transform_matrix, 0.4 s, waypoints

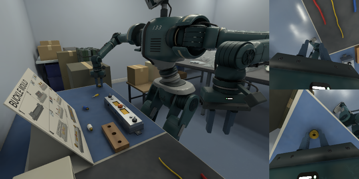R 304 -428 816, 0 0 -100, -77 64 0, 29. L 218 471 930, 0 0 -100, 76 -64 0, 35. Base. Camera 590 645 1188, -46 -81 -36, -86 50 -3
right matrix: -0.641 -0.768 -0.001 0.304 -0.768 0.641 0.000 -0.428 0.001 0.000 -1.000 0.816; gripper: 0.029
left matrix: 0.644 0.765 -0.001 0.218 0.765 -0.644 0.001 0.471 0.001 -0.001 -1.000 0.930; gripper: 0.035
base: 0.000 0.000 0.000

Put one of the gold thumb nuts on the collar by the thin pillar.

right matrix: -0.635 -0.772 -0.002 0.304 -0.772 0.635 -0.001 -0.421 0.002 0.002 -1.000 0.855; gripper: 0.000
